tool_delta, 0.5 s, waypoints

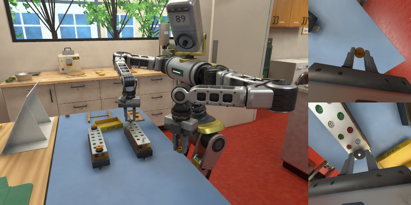R -133 424 1016, 0 100 0, -100 0 -1, 31. L 90 393 657, 0 100 0, 78 0 -63, 25. Base. Camera 513, 0 31 95, 100 1 0

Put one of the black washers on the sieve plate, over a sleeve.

R500500510500500500492 L500500500500500500475 B500500500
